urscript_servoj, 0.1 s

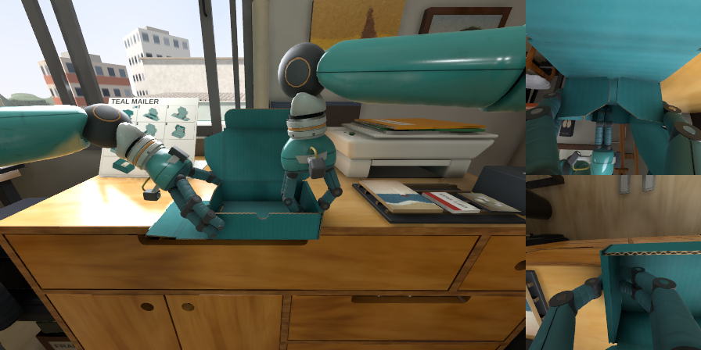R joints 79 34 -63 86 69 -100 -25, 494 -93 30, 0 -15 -99, 1 99 -15, 9, tips 0 -13 144, 12 13 146, -12 14 146. L joints 56 47 -43 84 106 -63 -154, 514 82 35, 0 -77 -64, 100 -1 1, 122, tips 0 67 146, 12 -71 147, -12 -73 146. Torso joints 465. Base. Head 0 23. Camera 200 0 229, 92 0 -39, 0 -100 0
servoj([1.3857, 0.5942, -1.0985, 1.5044, 1.2097, -1.7411, -0.4314]) # right
rq_move(236) # right
set_thumb([0.000, -0.013, 0.144]) # right
set_index([0.012, 0.013, 0.146]) # right
set_middle([-0.012, 0.014, 0.146]) # right
servoj([0.9697, 0.8287, -0.7453, 1.4590, 1.8431, -1.0924, -2.6910]) # left
rq_move(8) # left
set_thumb([0.000, 0.067, 0.146]) # left
set_index([0.012, -0.071, 0.147]) # left
set_middle([-0.012, -0.073, 0.146]) # left
set_torso([0.465])
set_base([0.000, 0.000, 0.0000])
set_head([-0.0004, 0.4010])

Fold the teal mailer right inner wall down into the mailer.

servoj([1.3862, 0.5972, -1.0960, 1.5057, 1.2133, -1.7437, -0.4342]) # right
rq_move(255) # right
set_thumb([0.000, -0.003, 0.140]) # right
set_index([0.012, 0.005, 0.143]) # right
set_middle([-0.012, 0.006, 0.143]) # right
servoj([0.9692, 0.8285, -0.7463, 1.4601, 1.8412, -1.0906, -2.6899]) # left
rq_move(38) # left
set_thumb([0.000, 0.055, 0.149]) # left
set_index([0.012, -0.062, 0.150]) # left
set_middle([-0.012, -0.062, 0.150]) # left
set_head([-0.0016, 0.3981])
